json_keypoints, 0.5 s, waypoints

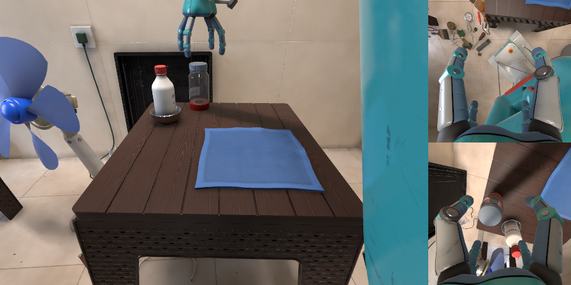R 584 -511 178, 1 -1 -100, -25 97 -2, 111, tips 0 -62 123, 62 0 123, 0 62 124, -62 0 123. L 289 -23 349, 0 0 -100, 0 -100 0, 126, tips 0 73 123, 73 0 123, 0 -73 123, -73 0 123. Camera 143 -67 260, 57 -64 -52, -75 -66 0
{"right": {"points": [583.2, -509.6, 298.1, 600.7, -575.0, 179.2, 568.3, -447.7, 177.0], "thumb": [0.0, -62.4, 123.2], "index": [61.9, 0.0, 123.3], "middle": [0.0, 62.4, 123.7], "ring": [-62.0, 0.0, 123.5]}, "left": {"points": [289.4, -22.8, 468.8, 289.2, -95.9, 348.8, 289.1, 50.2, 348.8], "thumb": [0.0, 72.7, 123.1], "index": [72.8, 0.0, 123.1], "middle": [0.0, -72.8, 123.1], "ring": [-72.8, 0.0, 123.1]}}

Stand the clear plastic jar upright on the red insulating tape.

{"right": {"points": [549.5, -494.4, 313.9, 567.5, -559.4, 194.8, 534.3, -431.9, 193.1], "thumb": [0.0, -62.7, 123.2], "index": [61.6, 0.0, 123.1], "middle": [0.0, 62.9, 123.6], "ring": [-61.7, 0.0, 123.3]}, "left": {"points": [288.9, -22.8, 468.4, 288.8, -95.8, 348.4, 288.6, 50.2, 348.3]}}
